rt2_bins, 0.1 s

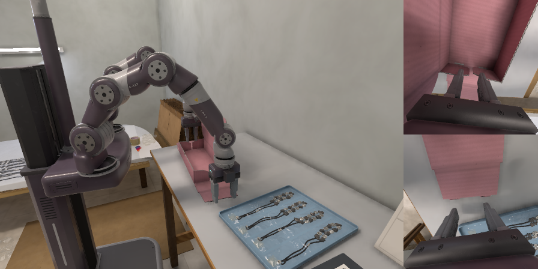R 463 -307 33, 0 0 -100, 99 10 0, 58. L 459 180 68, 0 1 -100, -100 -2 0, 34. Base. Camera 230 -939 503, 23 91 -34, 97 -26 -3

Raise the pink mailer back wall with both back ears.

0 128 128 128 129 128 128 97 128 128 128 128 128 128 160 128 128 128
